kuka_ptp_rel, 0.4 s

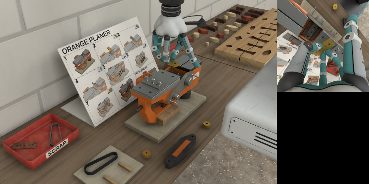R joints 12 21 121 -2 38 -87, 492 -97 246, -1 -2 -100, 24 97 -2, 18, tips 0 -17 147, 95 -31 143, 8 15 147, -9 15 146, -89 -29 145. Torso joints 811. Base. Camera -1 673 698, 53 -65 -54, -78 -63 0

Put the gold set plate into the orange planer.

PTP_REL {A1 5.81, A2 4.75, A3 -4.08, A4 -0.53, A5 -0.81, A6 -17.29}
GRIP(3.5)
